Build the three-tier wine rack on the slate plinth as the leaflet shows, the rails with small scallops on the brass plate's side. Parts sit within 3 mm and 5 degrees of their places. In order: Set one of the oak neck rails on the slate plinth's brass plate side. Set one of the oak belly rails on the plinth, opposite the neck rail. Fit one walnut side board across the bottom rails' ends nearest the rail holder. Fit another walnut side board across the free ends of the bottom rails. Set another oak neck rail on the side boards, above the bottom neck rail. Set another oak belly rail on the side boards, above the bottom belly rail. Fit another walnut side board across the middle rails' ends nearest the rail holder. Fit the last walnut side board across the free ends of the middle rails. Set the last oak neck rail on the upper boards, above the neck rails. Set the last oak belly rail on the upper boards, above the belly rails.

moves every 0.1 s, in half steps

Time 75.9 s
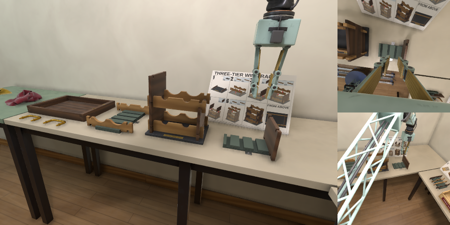C519 R589538417498600500595502468032e498411360

R564562474
R549560480
R534552486
R518540494
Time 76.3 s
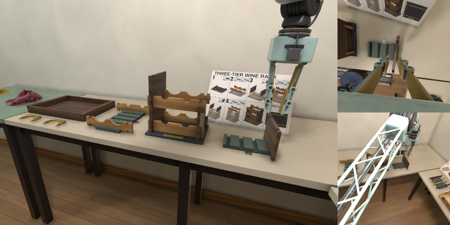C519 R602552411498600500595502467032e506426358

R506530499
R500514503
hold
R499502502498500499500
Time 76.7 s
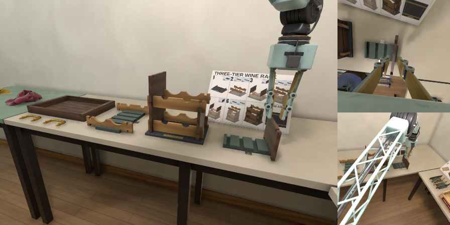C519 R603556411500600501595501468032e507428358

hold
hold
R500520500
R500542500
